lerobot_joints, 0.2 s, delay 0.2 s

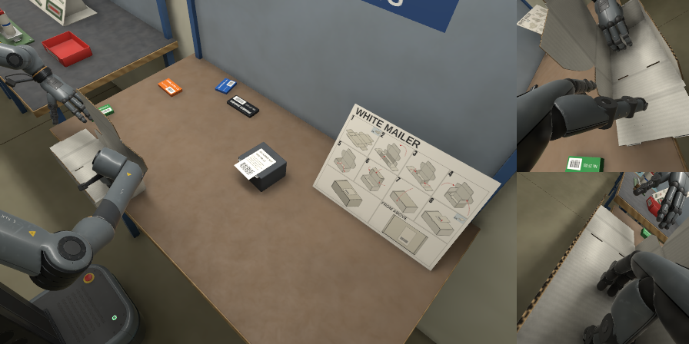R joints 25 44 -56 91 -102 45 125, 401 -31 878, 1 0 -100, 9 100 0, 53, tips 17 10 123, 26 78 124, 6 81 124, -16 81 121. L joints 13 83 -42 116 100 -38 -50, 438 292 950, 1 1 -100, -38 92 1, 70, tips 80 -45 108, 32 -133 107, 6 -131 118, -20 -123 114. Torso joints 817. Base. Camera 284 -877 1811, 42 46 -78, 74 -68 0
{"right_j1.pos": 24.8, "right_j2.pos": 43.9, "right_j3.pos": -56.4, "right_j4.pos": 90.8, "right_j5.pos": -101.5, "right_j6.pos": 45.3, "right_j7.pos": 124.7, "right_grip.pos": 55, "right_thumb_x.pos": 16.7, "right_thumb_y.pos": 10.2, "right_thumb_z.pos": 123.0, "right_index_x.pos": 26.4, "right_index_y.pos": 77.8, "right_index_z.pos": 123.9, "right_middle_x.pos": 5.6, "right_middle_y.pos": 80.6, "right_middle_z.pos": 123.9, "right_ring_x.pos": -15.6, "right_ring_y.pos": 81.1, "right_ring_z.pos": 121.2, "left_j1.pos": 13.3, "left_j2.pos": 83.4, "left_j3.pos": -42.2, "left_j4.pos": 115.7, "left_j5.pos": 99.5, "left_j6.pos": -37.7, "left_j7.pos": -49.5, "left_grip.pos": 73, "left_thumb_x.pos": 79.5, "left_thumb_y.pos": -45.4, "left_thumb_z.pos": 107.8, "left_index_x.pos": 32.1, "left_index_y.pos": -133.2, "left_index_z.pos": 107.0, "left_middle_x.pos": 5.6, "left_middle_y.pos": -130.9, "left_middle_z.pos": 118.3, "left_ring_x.pos": -19.6, "left_ring_y.pos": -122.9, "left_ring_z.pos": 114.3, "t1.pos": 817.4, "forward.pos": 0.0, "left.pos": 0.0, "turn_left.pos": 0.0}

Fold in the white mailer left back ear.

{"right_j1.pos": 23.6, "right_j2.pos": 43.1, "right_j3.pos": -56.5, "right_j4.pos": 88.7, "right_j5.pos": -99.8, "right_j6.pos": 44.2, "right_j7.pos": 121.1, "right_grip.pos": 53, "right_thumb_x.pos": 16.6, "right_thumb_y.pos": 13.9, "right_thumb_z.pos": 123.8, "right_index_x.pos": 26.4, "right_index_y.pos": 79.7, "right_index_z.pos": 124.5, "right_middle_x.pos": 5.6, "right_middle_y.pos": 80.6, "right_middle_z.pos": 124.1, "right_ring_x.pos": -15.6, "right_ring_y.pos": 81.7, "right_ring_z.pos": 121.1, "left_j1.pos": 13.7, "left_j2.pos": 82.9, "left_j3.pos": -42.3, "left_j4.pos": 115.2, "left_j5.pos": 99.6, "left_j6.pos": -38.2, "left_j7.pos": -49.5, "left_grip.pos": 29, "left_thumb_x.pos": 63.9, "left_thumb_y.pos": -99.2, "left_thumb_z.pos": 75.5, "left_index_x.pos": 32.7, "left_index_y.pos": -139.8, "left_index_z.pos": 99.6, "left_middle_x.pos": 5.6, "left_middle_y.pos": -146.9, "left_middle_z.pos": 108.5, "left_ring_x.pos": -22.0, "left_ring_y.pos": -142.7, "left_ring_z.pos": 98.5, "t1.pos": 816.4, "forward.pos": 0.0, "left.pos": 0.0, "turn_left.pos": 0.0}
